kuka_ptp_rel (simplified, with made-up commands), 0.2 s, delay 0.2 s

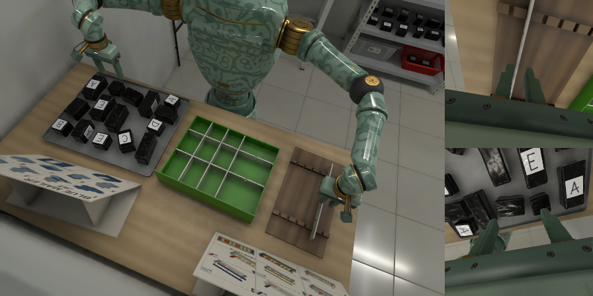R joints 100 76 -70 120 -131 132 -3, 421 -359 181, 0 0 -100, 0 -100 0, 70. L joints 111 60 -105 62 -116 104 -35, 566 523 93, -1 1 -100, -6 -100 -1, 20. Torso joints 228. Base. Camera 937 265 880, -47 -15 -87, -37 93 4

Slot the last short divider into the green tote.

L: PTP_REL {A1 -3.31, A2 0.01, A3 0.94, A4 -0.10, A5 1.09, A6 -3.65, A7 1.91}
